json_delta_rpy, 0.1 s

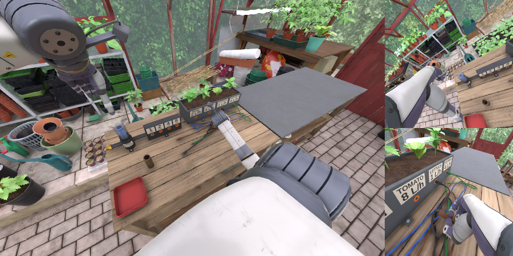R 474 -566 841, 42 -4 -90, -8 -100 0, 0, tips 17 37 106, 19 53 109, 7 45 62, -10 43 56, -22 42 51. L 518 -52 1228, 0 0 -100, -100 0 0, 96, tips 15 12 123, 21 -106 124, 4 -106 125, -13 -107 122, -28 -104 102. Base. Camera 111 -50 1452, 52 -43 -74, -63 -77 0

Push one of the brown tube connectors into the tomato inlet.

{"right": {"position": {"x": 12.8, "y": -5.1, "z": -3.0}, "rotation": {"roll": 0.0, "pitch": -0.1, "yaw": -2.5}, "grip": 0.01, "thumb": {"thumb_x": 0.1, "thumb_y": 1.7, "thumb_z": -0.9}, "index": {"index_x": 0.8, "index_y": -1.4, "index_z": -0.9}}}
